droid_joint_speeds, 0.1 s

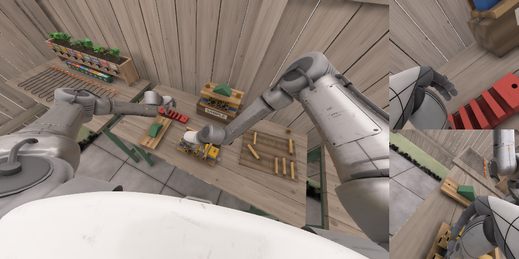R joints 89 18 -133 103 -13 -25 116, 438 105 102, -1 0 -100, 32 95 0, 0, tips 18 38 122, 20 61 124, 7 48 68, -11 47 60. L joints 53 52 -91 76 29 -19 67, 727 308 59, 4 -1 -100, -96 28 -4, 68, tips 12 -9 134, 25 -94 135, 7 -93 135, -11 -43 72. Torso joints 903. Base. Camera 127 17 769, 54 10 -83, 19 -98 0

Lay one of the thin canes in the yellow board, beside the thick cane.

[-0.03, -0.02, 0.00, -0.04, 0.01, 0.01, -0.02, 1.00, 0.000, 0.000, 0.000, 0.000, 0.000, 0.000, 0.000, 0.000, 0.000, 0.000, 0.000, 0.000, 0.00, 0.00, 0.00, -0.01, 0.00, 0.01, 0.00, 0.34, 0.000, 0.000, 0.000, 0.000, 0.000, 0.000, 0.000, 0.000, 0.000, 0.000, 0.000, 0.000, -0.001, 0.000, 0.000, 0.00]
